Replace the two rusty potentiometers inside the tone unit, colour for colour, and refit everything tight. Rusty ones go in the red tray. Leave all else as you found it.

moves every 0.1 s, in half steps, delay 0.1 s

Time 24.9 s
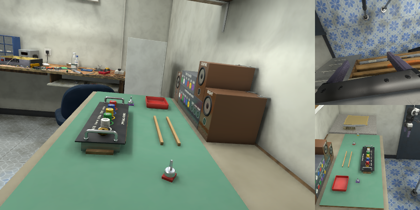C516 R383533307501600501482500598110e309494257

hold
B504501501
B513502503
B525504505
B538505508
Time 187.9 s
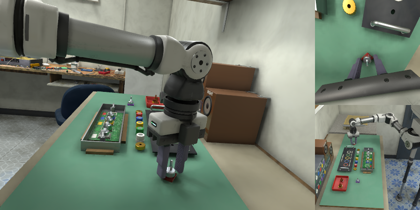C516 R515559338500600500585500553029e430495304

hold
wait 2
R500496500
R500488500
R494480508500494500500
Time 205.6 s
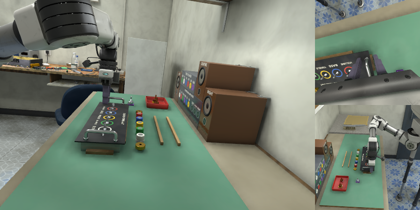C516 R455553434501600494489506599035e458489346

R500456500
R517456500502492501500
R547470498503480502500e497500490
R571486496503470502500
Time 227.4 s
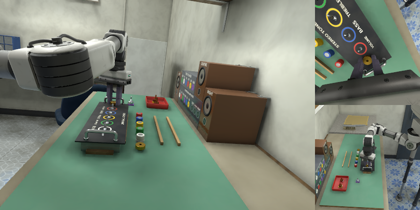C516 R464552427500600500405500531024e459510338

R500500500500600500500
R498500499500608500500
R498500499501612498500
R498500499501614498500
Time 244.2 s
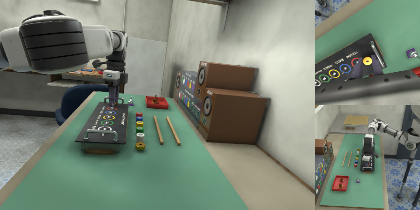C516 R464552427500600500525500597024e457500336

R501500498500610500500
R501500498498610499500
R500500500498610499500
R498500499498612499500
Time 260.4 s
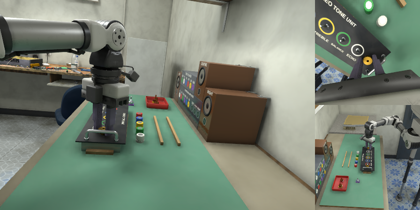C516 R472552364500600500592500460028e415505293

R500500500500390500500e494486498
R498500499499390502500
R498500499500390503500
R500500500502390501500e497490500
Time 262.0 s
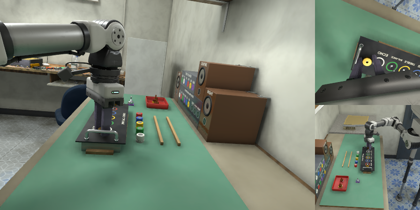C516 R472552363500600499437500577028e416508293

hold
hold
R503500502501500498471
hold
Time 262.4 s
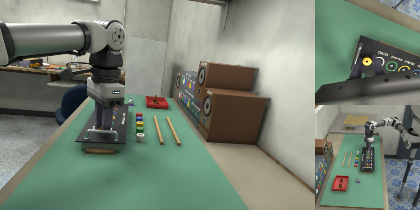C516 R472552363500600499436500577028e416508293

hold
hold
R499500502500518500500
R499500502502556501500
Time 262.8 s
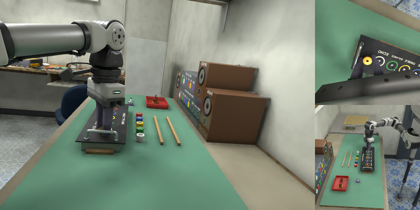C516 R472552363501600500436501577024e416508293

R499500502502590501500
R499500502500608500500
R499500502500612500500
R499500502500614500500
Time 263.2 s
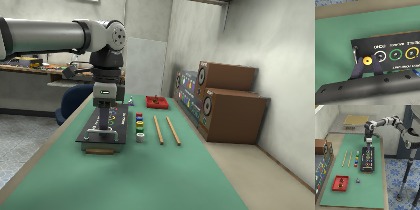C516 R472552363500600500487500599024e415505293

R499500502500614500500
R499500502500614500500
R499500502500614500500
R499500502498614499500
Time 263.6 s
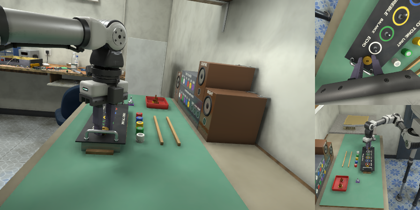C516 R472552363500600500565500576024e414498294

R499500502498614499500e490456507
R499500502500614500500
R499502502500614500500
R499502502500614500500e497494500
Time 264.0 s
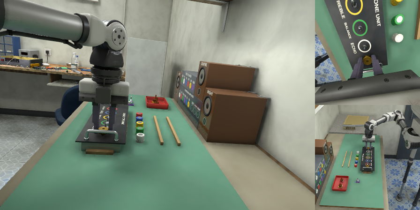C516 R472552363500600500600500503024e412490295

R499502502500614500500
R499500502500614500500e496494499
R499500502498614499500e500504497
R499502502498614499500
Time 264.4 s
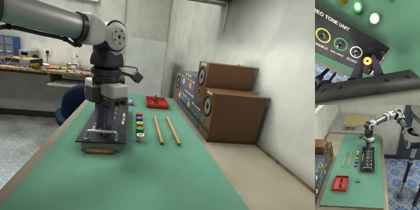C516 R472552363500600500569500428024e411487296

R499500502498614499500e501506498
R499500502498614499500
R499502502498614499500e501504498
R499500502498614499500e502508497
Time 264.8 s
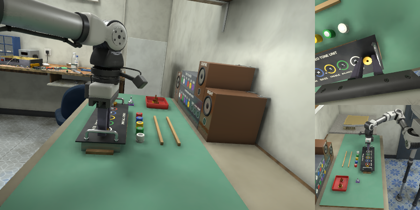C516 R472552363500600500492500400024e411487296

R499500502500612500500e500504497
R499500502500612500500e501504498
R499502502500614500500
R499502502500614500500e500498500
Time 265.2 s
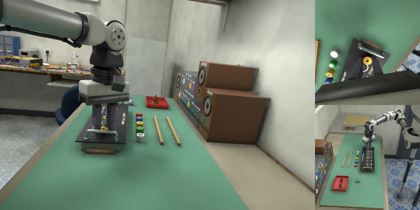C516 R472552363500600500421500438024e411488296

R499502502500612500500e500506497
R499500502500606500500
R499500502500584500500
R499500502500544500500
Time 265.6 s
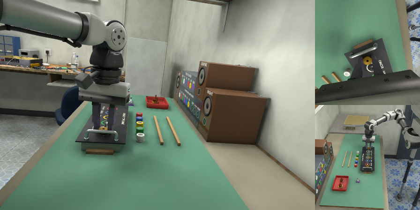C516 R472552363500600500401500515024e411487296

hold
hold
R499500502500498500510
R499500502500498500505
hold
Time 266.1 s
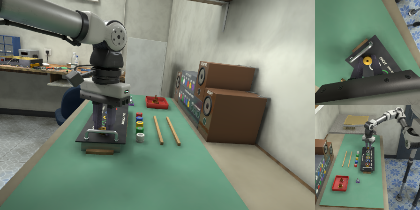C516 R472552363500600500406500534024e410484297

hold
hold
R500500500
R500500500500496500500
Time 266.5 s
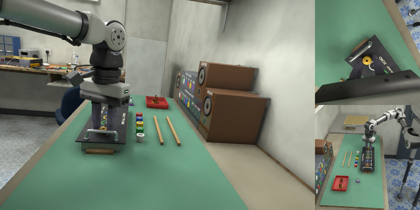C516 R472552364500600500406500533029e410484297

R500500500500476500500
R500500500500448500500e505522494
R500500500500420500500
R500500500500402500500
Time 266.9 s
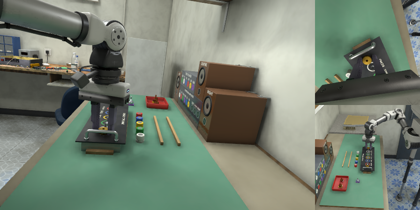C516 R472552364500600500400500508029e411486296

R500500500500392500500
R500500500500390500500e510540493
R500500500500390500500
R500502500499390502500
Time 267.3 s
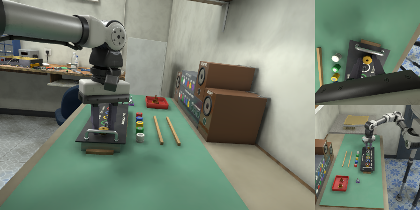C516 R472552364500600500424500435029e413494294

R500500500499390502500
R501500498500390500500
R501500498502390501500
R501500498502390501500
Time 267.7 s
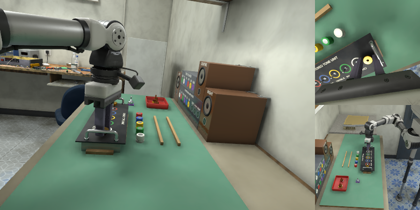C516 R472552364500600500494500400029e414501293

R500500500500390500500
R500500500500390500500e504512501
R504500501500388500500e500496500
R508500503502386501500
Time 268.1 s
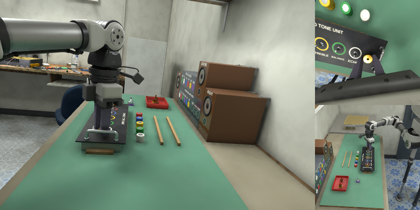C516 R471552363500600499567500426028e415505293

R506500505503384502500
R505500504503386502500e500498500
R502500501502388501500e496486499
R498500499500388500500
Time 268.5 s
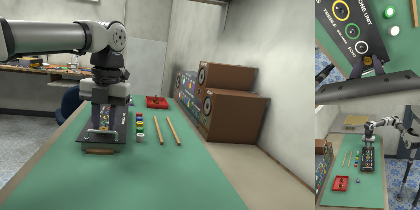C516 R473552363500600500600500499029e416506293

R499502502502388501500e503514500
R500500500502390501500e497492500
R500498500500390500500
R498500499500390500500
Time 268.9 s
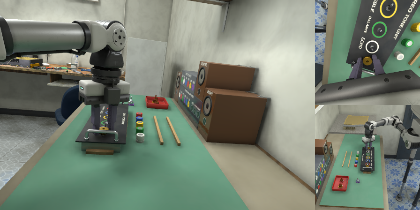C516 R472552363500600500570500572029e415505293

R500502500502388501500e500502500
R503500500500390500500e496484499
R501500498500390500500
R500500500499392502500
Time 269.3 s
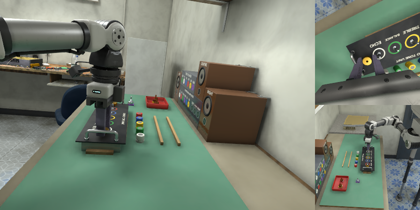C516 R472552364501600500496500600029e415505293

R500500500499406502500
R504500501501424498500
R509500502501454498500
hold
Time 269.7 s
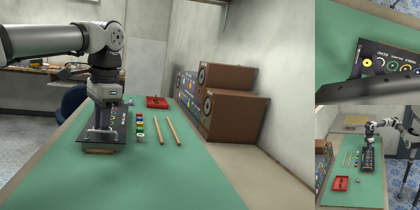C516 R471552363500600499439500579028e416509293

hold
hold
hold
hold
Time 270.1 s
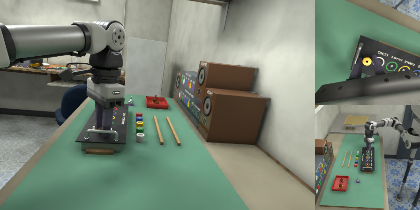C516 R472552363500600499436500577029e416509293

R502500501500498500471
hold
hold
hold
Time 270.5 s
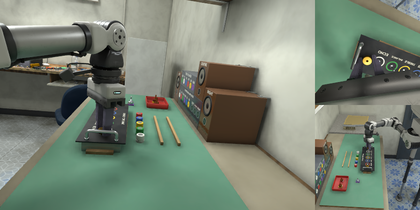C516 R472552363500600499435501576025e417509293

hold
hold
R499500502502516501500
R499500502501554498500
R499500502501588498500
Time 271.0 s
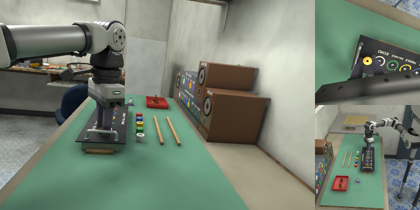C516 R472552363500600499442500582024e417509293

R499500502500606500500
R499500502500612500500e492466501
R499500502500614500500
R499500502500614500500
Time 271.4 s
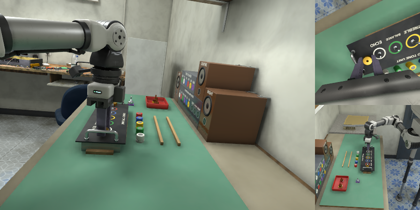C516 R472552363500600500515500599024e415504293

R499500502500614500500
R499500502498614499500
R499500502498614499500
R499500502498614499500
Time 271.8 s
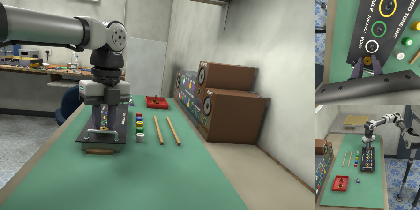C516 R472552363500600500584500555024e413497294

R499500502500614500500
R499500502500614500500
R499500502498614499500e494468508
R499500502498614499500e497492500
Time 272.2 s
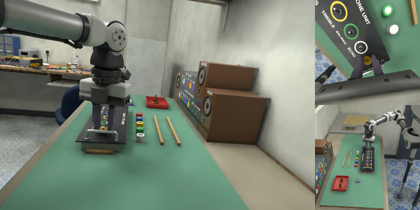C516 R472552363500600500597500475024e412490295

R499500502500614497500
R499500502500614497500e498500499
R499500502498614499500e501504498
R499500502498614499500e500498500
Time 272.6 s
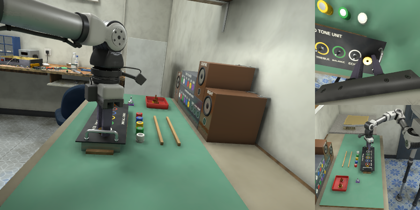C516 R472552363500600500546500411024e411488296

R499500502498614499500e501504498
R499500502498614499500
R499500502498614499500e501506498
R499500502498614499500e501504498
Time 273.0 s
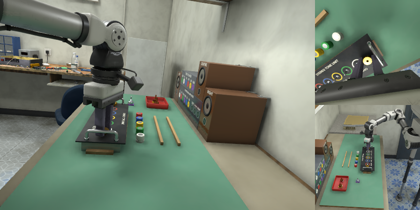C516 R473552363500600500465500406024e411488296

R499500502500614500500e499494502
R499500502500614500500e502500501
R499500502500614500500
R499500502500612500500e495476506
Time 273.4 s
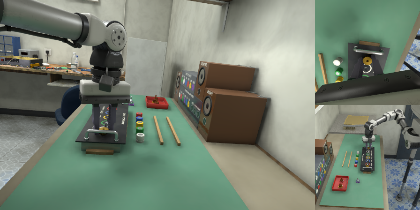C516 R472552363500600500407500463024e411488296

R499500502500606500500e495476506
R499500502500586500500e501506498
R499500502500548500500
hold
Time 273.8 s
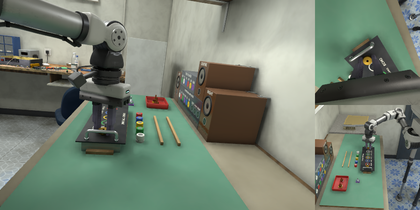C516 R472552363500600500405500530024e411485296

hold
R499500502500500500510
R499500502500500500504
hold
hold
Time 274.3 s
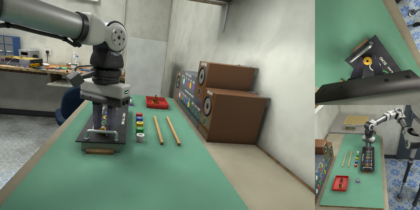C516 R472552363500600500406500533024e411486296

hold
hold
R500500500500496500500
R500500500500478500500
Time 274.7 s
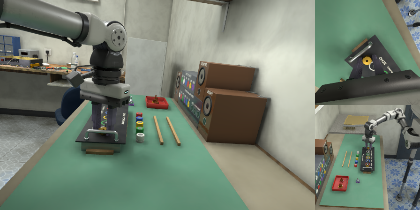C516 R472552364500600500406500533028e411486296

R500500500500452500500e505524494
R500500500500422500500
R500500500500402500500
R500500500500394500500
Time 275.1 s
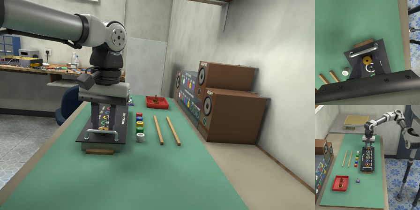C516 R472552364500600500400500491028e412490295

R500500500500390500500
R501500498500390500500
R500500500500390500500
R500500500500390500500e510534497
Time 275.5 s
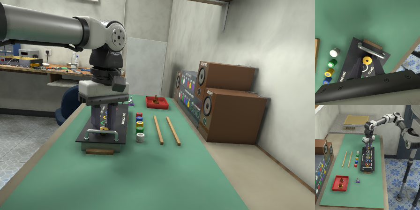C516 R472552363500600500437500422028e413497294

R500500500499390502500
R501500498499390502500
R501500498502390501500
R500500500502390501500
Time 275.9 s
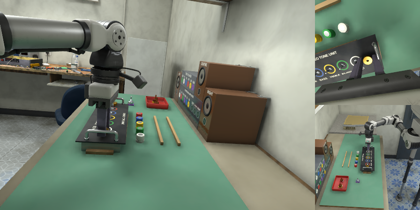C516 R472552363500600499513499401028e415503293

R500502500500390500500e502502501
R504502501501388498500e499492502
R506502502502386501500
R505502504502386501500
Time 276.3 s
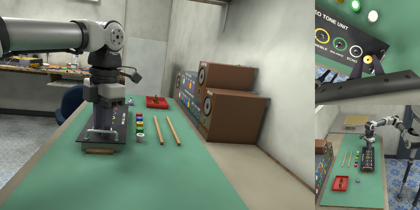C516 R472552363501600499580499440029e415505293

R502500501502386501500e499492502
R500498500502388501500
R500498500502390501500
R500502500500390503500e503508500
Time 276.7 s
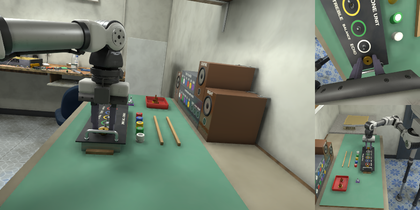C516 R472552364500600500598500518028e415505293

R500502500500388500500e496486499
R500500500500388500500
R500500500500390500500
R500500500500390500500e499494502
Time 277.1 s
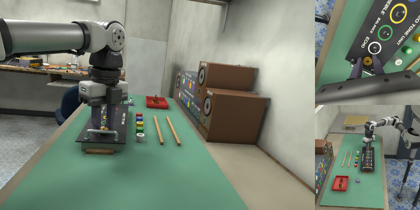C516 R472552363500600500555500584028e415506293

R500500500500390500500e496482502
R501498498499390502500
R501500498500390503500
R500500500502404501500
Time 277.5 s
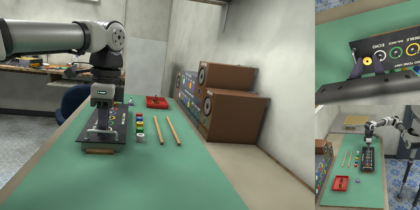C516 R472552363500600500477500597028e415506293

R500500500500424500500
R504500501500452500500
hold
R504500501501494498500
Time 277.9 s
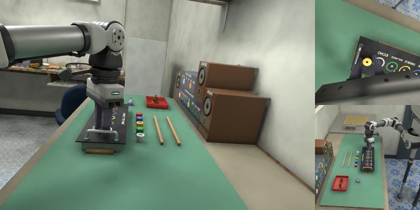C516 R472552363499600500436500577028e416509293

hold
R500500500500500500472
R502500501500500500500
hold
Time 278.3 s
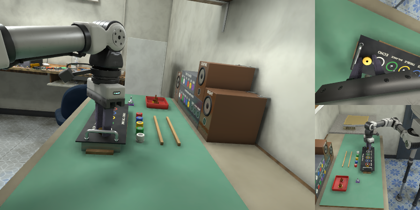C516 R472552364500600500435500576028e416510293

R500500500
R499500502500502500500
R499500502500522500500
R499500502500548500500
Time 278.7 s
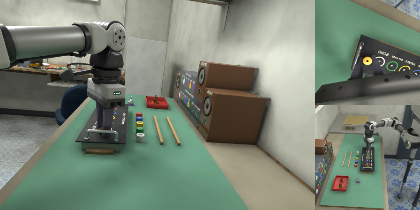C516 R472552363500600500437500578024e416510293

R499500502500578500500
R499500502500598500500
R499500502500608500500
R499500502500612500500
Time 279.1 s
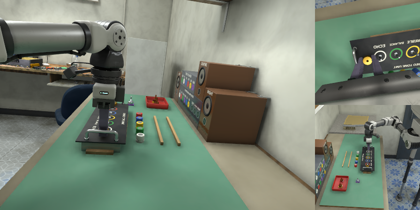C516 R472552363500600500491500600024e416506293

R499500502498612499500
R499500502498612499500
R499500502498612499500
R499502502498612499500
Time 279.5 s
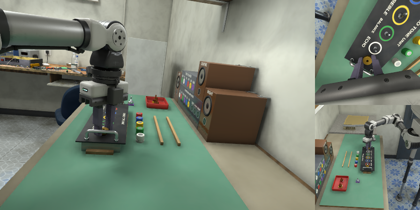C516 R472552363500600500566500575024e414500293

R499502502498612499500
R499502502500612500500
R499502502500612500500
R499502502500612500500
